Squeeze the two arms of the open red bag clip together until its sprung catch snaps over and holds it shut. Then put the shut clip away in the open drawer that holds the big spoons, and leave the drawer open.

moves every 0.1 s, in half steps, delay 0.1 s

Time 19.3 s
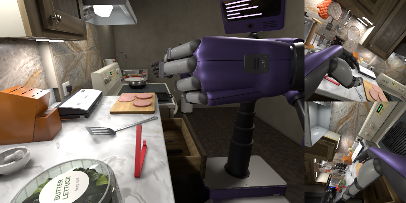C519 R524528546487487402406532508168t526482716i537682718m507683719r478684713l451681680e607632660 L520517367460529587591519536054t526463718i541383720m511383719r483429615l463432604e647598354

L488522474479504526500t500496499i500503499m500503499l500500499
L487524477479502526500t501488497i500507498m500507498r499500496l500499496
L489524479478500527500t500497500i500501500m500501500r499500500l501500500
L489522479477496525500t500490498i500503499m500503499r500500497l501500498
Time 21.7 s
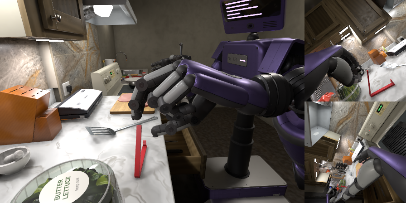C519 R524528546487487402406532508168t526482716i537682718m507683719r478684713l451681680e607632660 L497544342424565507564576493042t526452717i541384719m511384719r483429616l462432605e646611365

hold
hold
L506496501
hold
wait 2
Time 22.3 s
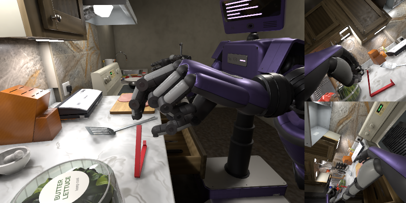C519 R524528546487487402406532508168t526482716i537682718m507683719r478684713l451681680e607632660 L498543342424564507564577493042t526452717i541384719m511384719r483429616l462432605e646611365

L481498505
L460496510e456488506
L447498523
L451498535
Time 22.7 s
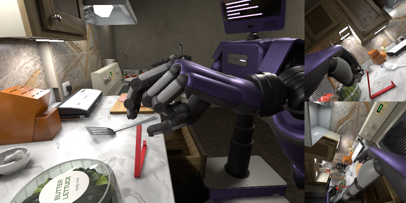C519 R525528546487487402406532508168t526482716i537682718m507683719r478684713l451681680e607632660 L493543343424565508564576493042t526452717i541384719m511384719r483429616l462432605e643610365

L475506547
L499518558
L511532560
R503498500 L509540554
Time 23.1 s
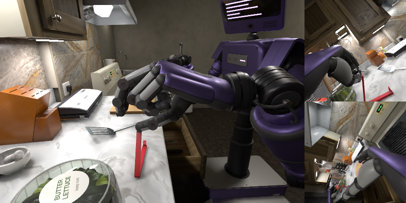C519 R525528546487487402406532508168t526482716i537682718m507683719r478684713l451681680e607632660 L486546352425565507565576493042t526452717i541384719m511384719r483429616l462432605e640612368

L507548548501502502500e502540542
L507554542e503538540
L506554534e507532535
L504550525e506524528
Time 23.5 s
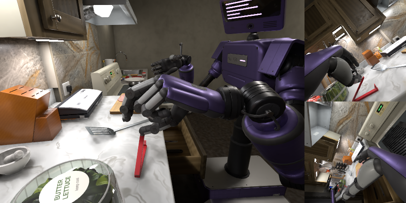C519 R524528546487487402406532508168t526482716i537682718m507683719r478684713l451681680e607632660 L488556363424564506564577494042t526452717i541384719m511384719r483429616l462432605e644622377

L502542516
L503532508
L502524503
L504522502
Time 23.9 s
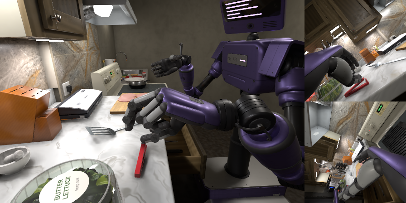C519 R524528546487487402406532508168t526482716i537682718m507683719r478684713l451681680e607632660 L488566367423564507563577493042t526452717i541384719m511384719r483429616l462432605e648628382

L503526500
L502530499t500504501
L499534498t500508502
L497536500t500513503
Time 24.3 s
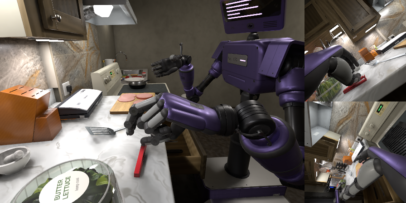C519 R525528546487487402406532508168t526482716i537682718m507683719r478684713l451681680e607632660 L489570367423564507564577493033t527443715i541384719m511384719r483429616l462432605e651629383

L494532502t499518504
Lt499523505
Lt499527506
L493528500t499530506
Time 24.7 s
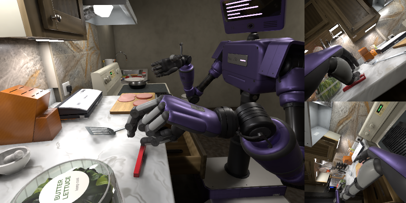C519 R525528546487487402406532508168t526482716i537682718m507683719r478684713l451681680e607632660 L489571367424564507564577493027t527437714i541384719m511384719r483429616l462432605e652629383

Lt499533507
L491534502t500532505
L491536502t499531505
L488542501t499532504
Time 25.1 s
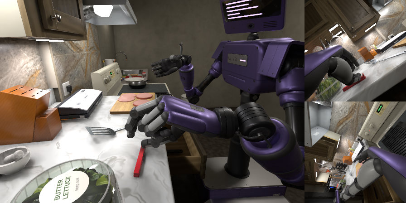C519 R525528546487487402406532508168t526482716i537682718m507683719r478684713l451681680e607632660 L489571367424564508564577493034t527444716i541384719m511384719r483429616l462432605e652629383

L486548501t499534504
L486550501t499537504e488516527
L484552502t499539505
Lt499542505
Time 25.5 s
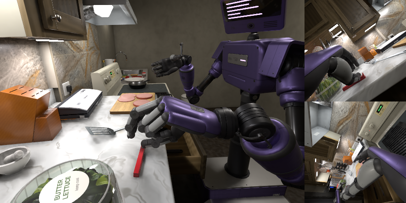C519 R525528546487487402406532508168t526482716i537682718m507683719r478684713l451681680e607632660 L489572367424564507564577493032t527442715i541384719m511384719r483429616l462432605e652630384

Lt499545505
Lt499547505
Lt499548505
L483548501t499550504
L474528502t499551504
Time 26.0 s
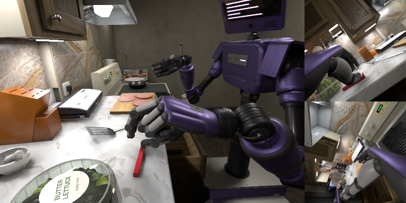C519 R525528546487487402406532508168t526482716i537682718m507683719r478684713l451681680e607632660 L489572367424564507564576493032t527442716i541384719m511384719r483429616l462432605e651630384

L465506504t499552504
L461492505t499548503
L465482504
L475470504t499532500
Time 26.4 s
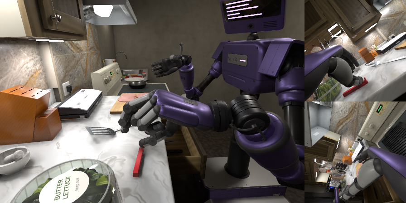C519 R525528546487487402406532508168t526482716i537682718m507683719r478684713l451681680e607632660 L484566368425566508566575493057t526467720i541384719m511384719r483429616l462432605e646626381

L486462501500500503500t499520500e457484503
L498470494498500491500t499507500
L504484489496500478500t499489500
L505492484495500471500t500469499
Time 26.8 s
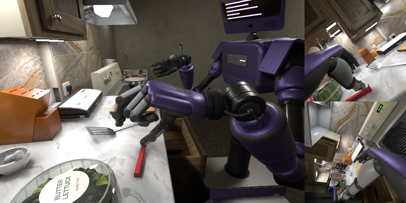C519 R525528546487487402406532508168t526482716i537682718m507683719r478684713l451681680e607632660 L481560367430571508570571493078t526488720i541384719m511384719r483429616l462432605e638620377

L505498481496500468500t501469498
L507498482496500465500t501478498
L507500482494500466500
L507502482494500466500
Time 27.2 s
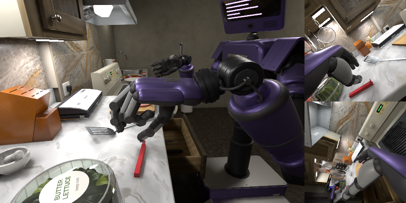C519 R525528546487487402406532508168t526482716i537682718m507683719r478684713l451681680e607632660 L483562364451587506587549490044t526455718i541384719m511384719r483429616l462432605e633602363

L507506482494498466500
L508506481496498468500
L508508481496500468500
L508510484495500471500
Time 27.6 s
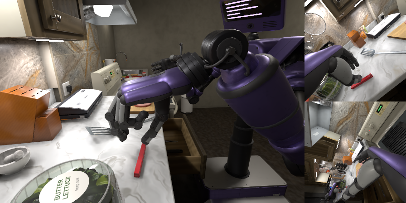C519 R525528546487487402406532508168t526482716i537682718m507683719r478684713l451681680e607632660 L486565360477597503597523489043t526453718i541384719m511384719r483429616l462432605e624584355

L508512484495500471500
L507512487496500475500
L507506490495498481500
L506504495
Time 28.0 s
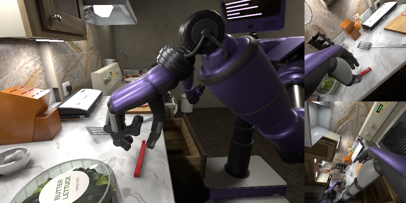C519 R524528546487487402406532508168t526482716i537682718m507683719r478684713l451681680e607632660 L488568356501600501599499488043t526453718i541384719m511384719r483429616l462432605e614571355

L503498500
hold
L502498499498500501500
L503500500
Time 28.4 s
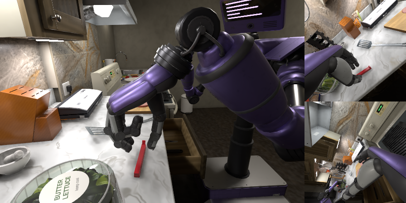C519 R525528546487487402406532508168t526482716i537682718m507683719r478684713l451681680e607632660 L489568355503600499599497489043t526453718i541384719m511384719r483429616l462432605e613569355

L503502500t500495499i500504500m500504500
L505514496t500494499i500505500
L505528494501498502500t500495500i500505500m500505500
L504538495t500497500i500505500m500504500
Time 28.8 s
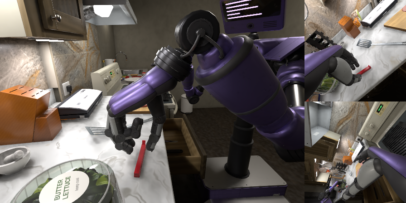C519 R525528546487487402406532508168t526482716i537682718m507683719r478684713l451681680e607632660 L489570355503600499599497489034t527448717i541388719m511388719r483429616l462432605e613569355

L505538496t500497500i500505500m500504500
L503526498t500496500i500505500m500505500
L504514499t500496500i500505500m500504500
Lt500496500i500505500m500505500
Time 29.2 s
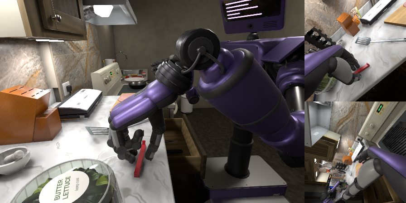C519 R525528546487487402406532508168t526482716i537682718m507683719r478684713l451681680e607632660 L489578354502600500599498490024t527444718i541394719m511394719r483429616l462432605e617574355

L503500500t499496500i500505500m500505500
Lt499496500i500505500m500505500
Lt500496500i500505500m500505500
Lt500496500i500506500m500505500
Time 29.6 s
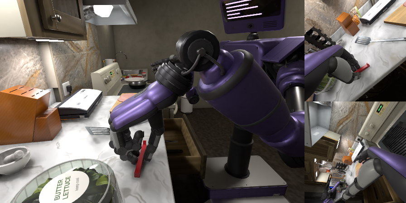C519 R525528546487487402406532508168t526482716i537682718m507683719r478684713l451681680e607632660 L489578354502600500599498490013t526439718i541400720m511400719r483429616l462432605e617574355

Lt500499500i500501500m501500500
L504496502t501493498i500503499m500502499r500500498l501500498
L508480507500500503500t501487495i499505497m500504497r500500495l501499495
L513458517500500507500t502483494i498508496m499508496r500500495
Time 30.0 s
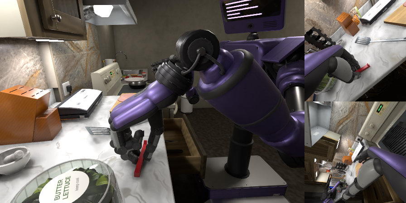C519 R524528546487487402406532508168t526482716i537682718m507683719r478684713l451681680e607632660 L489578355502600500599498490010t526438718i542402720m511401719r483429614l463432603e617574355

L524440537504502515500t502484495i498508497r500500495l501499496
L531438557505506519500r500499495l501499496e500524510
L537458575507512522500r500499495l501499496e509546515
L541484590507516522500r500499495l501499496
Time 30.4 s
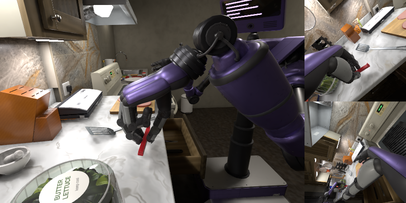C519 R525528546488487402406532508168t526481716i537682718m507683719r478684713l451681680e607632660 L493565364489599501599511487008t526437717i541403719m511402719r483429607l463430597e620576354

L543500596509518521500r500499495l500499496
L543504596510520520500
L543504596512520519500r499499495l500499496e512572541
L541506597512520519500e508572547
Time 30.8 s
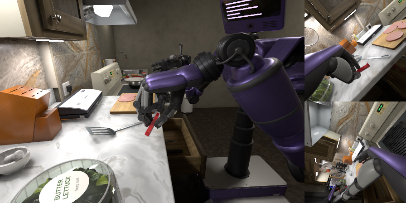C519 R525528546488487402406532508168t526482716i537682718m507683719r478684713l451681680e607632660 L500564385469595507592532476008t526437717i541403719m511402719r483428602l462429592e631592357

L541506597511520517500r499498497l500499497e508570550
L541506597511520517500
L543504596512520519500r500497499l500499499
L546504593512520519500
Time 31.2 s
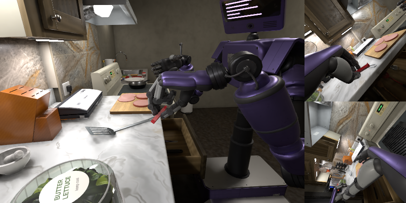C519 R525528546488487402406532508168t526481716i537682718m507683719r478684713l451681680e607632660 L508564407454587517581549467008t526437717i541403719m511402719r482427598l461427589e638610367

L549504591513520517500e517566565
L551504589515520516500e519566571
L551506589515520516500e522562571
L551508589514520515500e524558570
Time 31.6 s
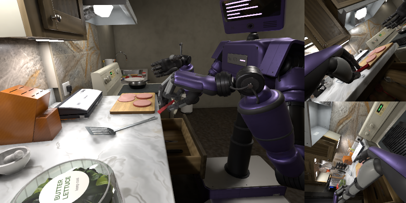C519 R525528546487487402406532508168t526482716i537682718m507683719r478684713l451681680e607632660 L518564428443577530567564463008t526437717i541403719m511402719r483425598l461427589e646626381

L547516590511520511500e522548564
L539524591508520507500e516536553
L531536592503522500500e504520538
L522546591498522494500e493510523
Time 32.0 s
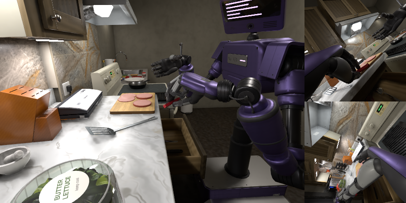C519 R525528546487487402406532508168t526482716i537682718m507683719r478684713l451681680e607632660 L527568448441569541556572458008t526437717i541403719m511402719r483425598l461427589e654638395

L518548589494520492500e482504516
L517550588493520490500e478502514
L516552586494520489500e475502514
L516552586495520491500e473504518
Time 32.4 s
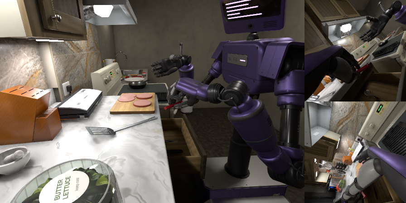C519 R525528546487487402406532508168t526482716i537682718m507683719r478684713l451681680e607632660 L530580468451575545553566447008t526437717i541403719m511402719r483425598l461427589e655640399

L515550585494518492500e473504521
L514546580495516494500e473502524
L513536566496514495500e476504521
L511528547498512497500e479504519
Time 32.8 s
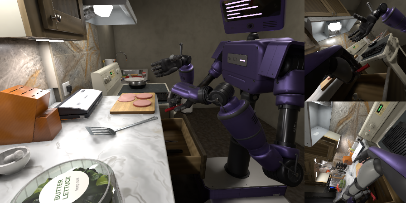C519 R525528546487487402406532508168t526481716i537682718m507683719r478684713l451681680e607632660 L534591486462580546550560437008t526437717i541403719m511402719r483425598l461427589e651640402

L507514525e483502513
Le489500509
hold
hold
